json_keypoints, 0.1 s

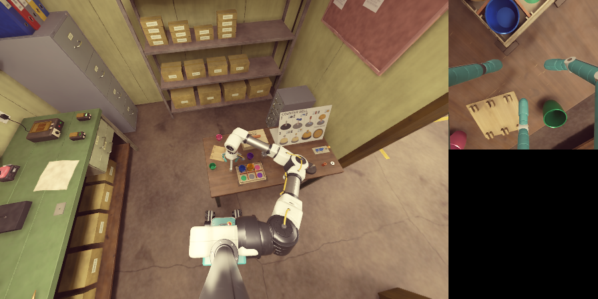R 475 -68 923, 0 0 -100, -44 90 0, 68, tips 0 -40 200, 35 20 199, -35 20 200. Base. Camera 48 -10 1940, 47 -1 -88, -3 -100 0
{"arm": {"points": [475.6, -68.1, 1042.8, 494.7, -107.2, 922.6, 455.7, -28.2, 923.0], "thumb": [0.0, -40.4, 199.7], "index": [35.1, 20.0, 199.3], "middle": [-35.1, 20.5, 199.6]}, "base": [0.0, 0.0, 0.000]}

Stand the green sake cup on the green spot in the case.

{"arm": {"points": [479.7, -5.9, 1041.2, 497.9, -45.7, 921.0, 460.4, 34.8, 921.4], "thumb": [0.0, -40.6, 199.7], "index": [35.4, 20.2, 199.4], "middle": [-35.4, 20.8, 199.7]}, "base": [0.0, -0.1, 0.000]}
